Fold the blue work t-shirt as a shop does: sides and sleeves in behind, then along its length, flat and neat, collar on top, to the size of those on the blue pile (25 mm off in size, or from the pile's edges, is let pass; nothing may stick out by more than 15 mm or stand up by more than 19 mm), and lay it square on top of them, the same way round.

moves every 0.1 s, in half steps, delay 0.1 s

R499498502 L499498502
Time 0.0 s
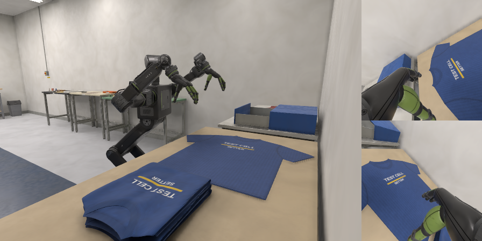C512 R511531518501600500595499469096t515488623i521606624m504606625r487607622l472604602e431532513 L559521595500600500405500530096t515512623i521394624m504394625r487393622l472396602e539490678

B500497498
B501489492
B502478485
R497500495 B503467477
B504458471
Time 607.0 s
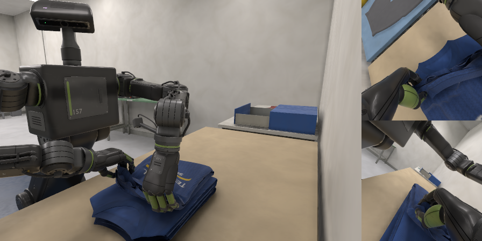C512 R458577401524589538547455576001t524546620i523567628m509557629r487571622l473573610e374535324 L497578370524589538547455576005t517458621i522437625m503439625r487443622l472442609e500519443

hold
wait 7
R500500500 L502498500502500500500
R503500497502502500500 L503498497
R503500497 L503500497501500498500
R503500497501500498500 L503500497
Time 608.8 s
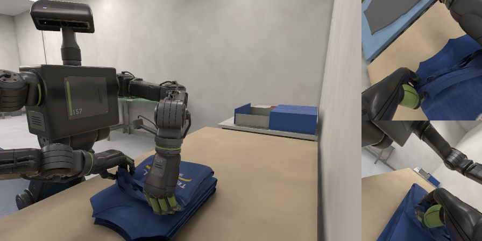C512 R459578399525588540547453575001t524546620i523567628m509557629r487571622l473573610e374536324 L498578369525588540547453575005t517458621i522437625m503439625r487443622l472442609e498519441

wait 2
Rt492501500i498494497m495490493r500491500l500491500 L499498502500500500500
Rt488470505i499508498m495516495r500503500l500503500 Lt500486494i499513496m501505498r500497500l500496500
Rt487458503i498515496m495524495r500511500l500511500 Lt499506501i499499499m501493500r500491500l499490501
Rt489459500i499517498m497524496r500511500 Lt498524503i499486500m500487500r500480500l500481500
Rt497482498i500507499m500513499r500507500l500507499 Lt498528503i499484500m500486500r501484500l500483500
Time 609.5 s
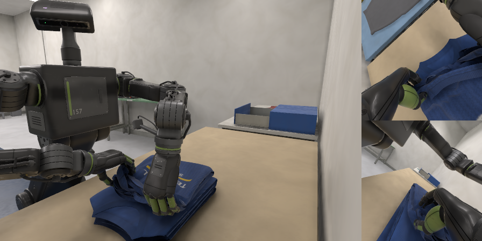C512 R459578399525588540547453575055t512508624i520579624m502578624r487577622l473580610e374536324 L498578369525588540547453575018t516465623i521433625m504432625r487434622l471432610e498519441

Rt502495500i500501501m501503501r500502500l500501499 Lt498524501i500485500m500487500l501489499
Rt505516501i500492501m502495502r500497500l500496500 Lt499510500i500494500m500493500r500494500l501493499
Rt503503501i500499501m501499502r500501500l500501500 Lt500502500i500499500
Rt502505500m501499500
Rt501505500i500496500m500498500r500497500l500497500 Li500501500
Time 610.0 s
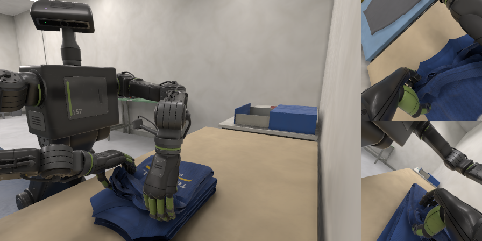C512 R459578399525588540547453575053t515510624i521578625m504579625r487578622l472580609e374536324 L498578369525588540547453575052t515487624i521420626m504420625r487421622l472419609e498519441

Rt501518498i500489498m500494499r500493500l500493500 Lt500499500
Rt501524497i500486498m500493499
Rt501516497m500493499r500494500l500494500
R499496502497500503500t500504500m500495500r500493500l500493500 L498494500495500503500
R496492499489500507500t500497501m500496500r500492500l500492500 L498492499489500507500
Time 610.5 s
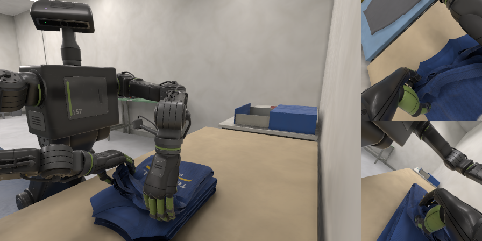C512 R459578399524589539547454575021t516532622i521564624m504571624r487569622l472571609e374535324 L498578369524589539547455576051t515486624i521420626m504420625r487420622l473418609e499519442

R496490499487500507500t499495502i500499501m500497501l500494500 L498490499487500507500
R498490500487500507500t499495501i500500501r500496500l500496500 L498492500487500507500
R499492502486498510500r500497500l500497500 L496492501486500510500
R499492502486498510500i500499500m500498500r500497500l500497500 L497492503486500510500
R499492502485500508500 L499494504487500507500
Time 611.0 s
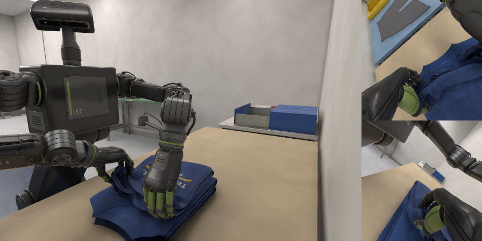C512 R458576398517595527550468581026t515525624i521564625m504567625r487562622l472564609e378531322 L497576367517595527550468580050t515486624i521420626m504420625r487420622l473418609e503522447

R499494502485500508500t500499501i500500501m500499500e524482496 L499494504487500507500
R499494502487500507500 L499494502486500510500
R499494504488500509500r500499500l500499500 L499494502486500510500
R499496504486500510500t500501500i500498500m500499500r500498500l500498500 L501494504487500507500
R501496504485500508500m500498500 L499494504487500507500e510508522
